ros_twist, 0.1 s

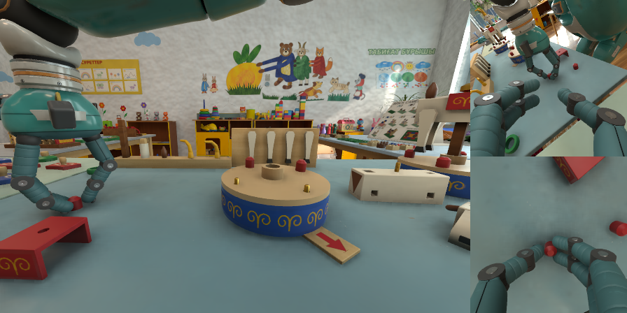R 380 270 18, 0 0 -100, -84 54 0, 10, tips 0 -14 145, 12 13 146, -12 13 146. L 411 444 121, -24 -90 -36, -82 39 -42, 22, tips 0 20 145, 12 -19 146, -12 -19 147. Base. Head 6 12. Camera 178 10 128, 97 11 -21, 11 -99 0

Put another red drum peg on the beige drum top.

right_twist: {linear: {x: 0.000, y: 0.000, z: 0.000}, angular: {x: 0.00, y: 0.00, z: 0.00}}
right_gripper: {position: 0.006}
right_thumb: {thumb_x: 0.000, thumb_y: 0.000, thumb_z: 0.000}
right_index: {index_x: 0.000, index_y: 0.000, index_z: 0.000}
right_middle: {middle_x: 0.000, middle_y: 0.000, middle_z: 0.000}
left_twist: {linear: {x: 0.000, y: 0.000, z: 0.000}, angular: {x: 0.00, y: 0.00, z: 0.00}}
left_gripper: {position: 0.022}
left_thumb: {thumb_x: 0.000, thumb_y: 0.000, thumb_z: 0.000}
left_index: {index_x: 0.000, index_y: 0.000, index_z: 0.000}
left_middle: {middle_x: 0.000, middle_y: 0.000, middle_z: 0.000}
cmd_vel: {linear: {x: 0.000, y: 0.000}, angular: {z: 0.00}}
head: {pan: 0.00, tilt: 0.00}
